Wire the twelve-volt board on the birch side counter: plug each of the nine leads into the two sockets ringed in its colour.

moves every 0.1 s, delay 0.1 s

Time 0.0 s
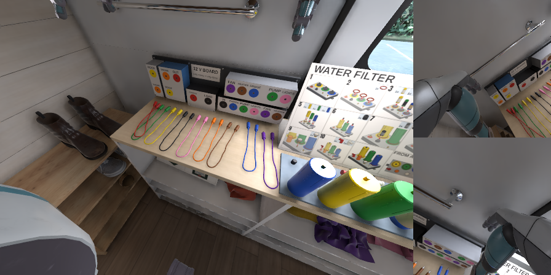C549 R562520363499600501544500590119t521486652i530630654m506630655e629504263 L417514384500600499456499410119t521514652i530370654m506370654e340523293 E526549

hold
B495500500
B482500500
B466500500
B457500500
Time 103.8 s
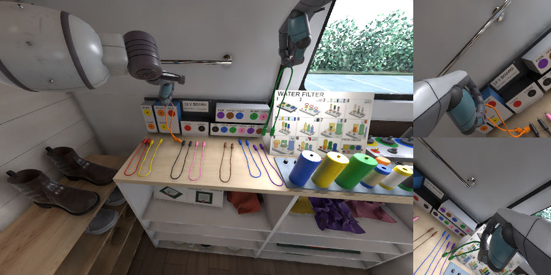C535 R562516360521598498509500600000t524551634i528567635m509556578e641501280 L459556392482594528491527404000t524450635i528434636m509444578e368503290 E500535

L497512479489500501500
L496519471488500501500
L495523466490500501500t501492496e491505493
L494526464492500501500t501493496e489508492
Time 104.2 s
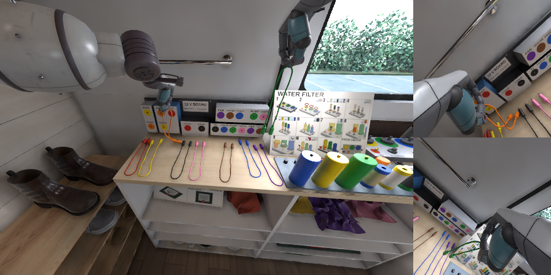C535 R562516360521598498509500600000t524551634i528567635m509556578e641501280 L458563381481597514491513401000t524450635i528434636m509444578e366503288 E500535

L493528463492500501500e487510491
L493529463493500501500
L493530464494500500500t501491495i501507496
L494532466495500500500t501492496i501506497
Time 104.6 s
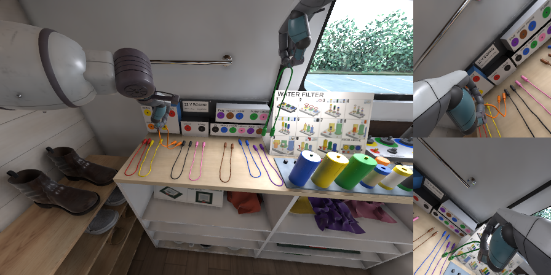C535 R562516360521598498509500600000t524551634i528567635m509556578e642501280 L455574367479598507491505401000t524450635i528434636m509444578e362506285 E500535

L494534468496499500500t501494496i501505497
L494537470e490517494
L494539472498500500500e489520494
L495539473i501505498e491519495
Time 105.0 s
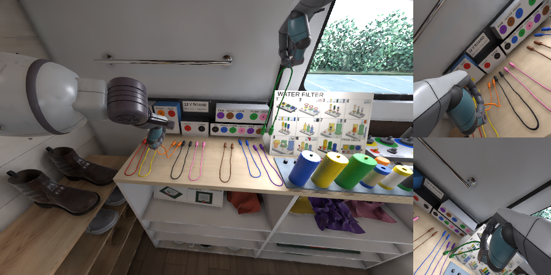C535 R562516360521598498509500600000t524551634i528567635m509556578e641502280 L453588354479598503492501400000t524450634i528434636m509444578e357511282 E500535

L495538474e492517495
L496537475e493517496
L496533478e495517497
L497529482e495516498
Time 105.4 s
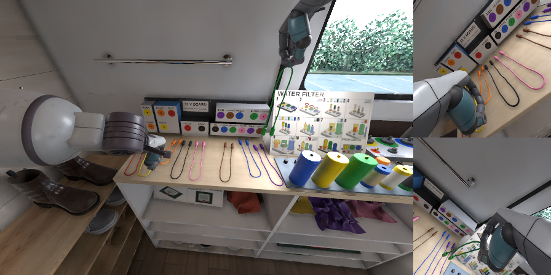C535 R562516360521598498509500600000t524551634i528567635m509556578e641501280 L451604342479598502491500400000t524450634i528434636m509444578e353520279 E500535

L497525485
L498519489
L498513493i501504498
L500506497t500499498i500499499m500500503
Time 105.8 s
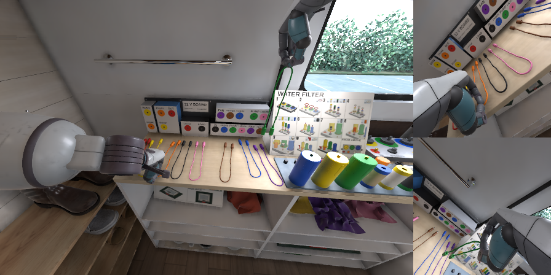C535 R562516360521598498509500600000t524551634i528567635m509556578e642501280 L450612338479598502491500400000t524450635i528434636m509444578e352525279 E500535

L500502498t500510499i499489500m500501507
Lt500517499i498483500m500501513
Lt500516500i498485500
Lm500500507
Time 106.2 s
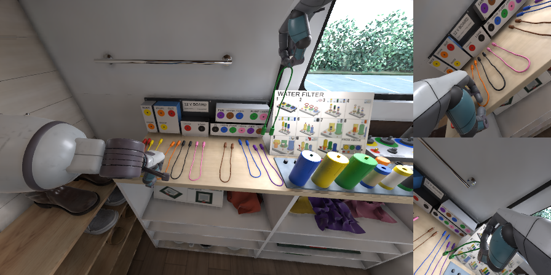C535 R562516360521598498509500600000t524551634i528567635m509556578e642501280 L450613337480598502491500400008t524462633i527421635m509446588e351525279 E500535

hold
hold
hold
L500495500
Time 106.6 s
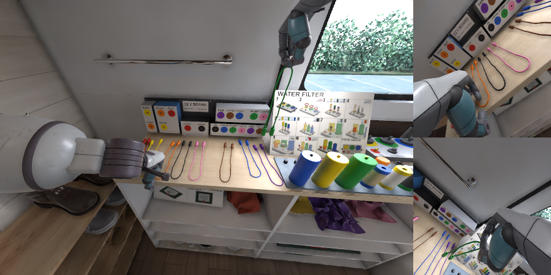C535 R562516360521598498509500600000t524551634i528567635m509556578e642501280 L450613337480598502491500400016t524467633i526416635m509446592e351525279 E500535

L500490500
L500485500
L500483500
L500482500
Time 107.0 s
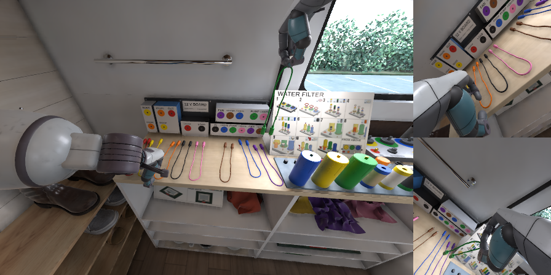C535 R562516360521598498509500600000t524551634i528567635m509556578e642501280 L450608337480598502491500400016t524467633i526416635m509446593e351522278 E500535

L500483500
L500487500
L500491500e499498498
L500496500e499501499
